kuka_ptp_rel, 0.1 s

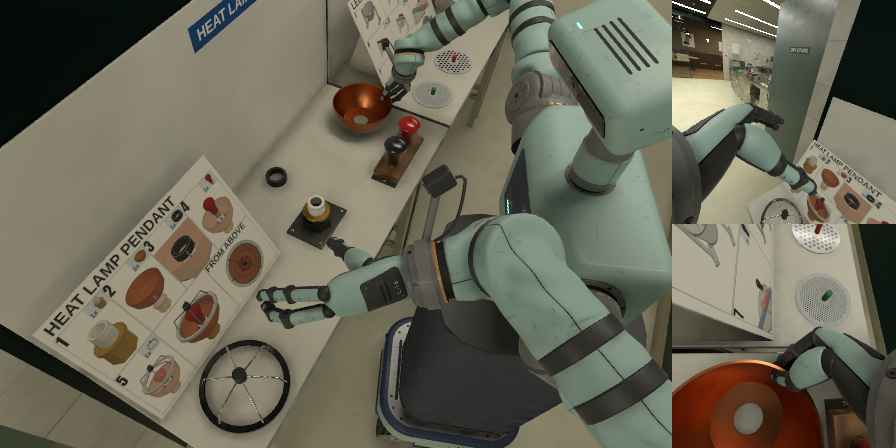R joints 25 107 -59 108 -118 57 -18, 337 -567 45, 60 8 -80, -67 -50 -55, 0, tips 13 32 104, 18 42 105, 4 44 105. L joints 37 129 14 135 -118 77 -61, 388 260 515, 75 -40 -53, -54 -83 -13, 81, tips 13 10 103, 18 -89 104, 3 -89 105. Torso joints 295. Base. Camera 320 475 935, 8 -55 -83, -99 -16 0

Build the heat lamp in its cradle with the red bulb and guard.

R: PTP_REL {A1 0.19, A2 0.84, A3 0.23, A4 0.50, A5 0.69, A6 0.25, A7 -0.43}
L: PTP_REL {A1 0.08, A2 -0.05, A3 -0.07, A4 0.02, A5 -0.02, A6 0.04, A7 -0.04}
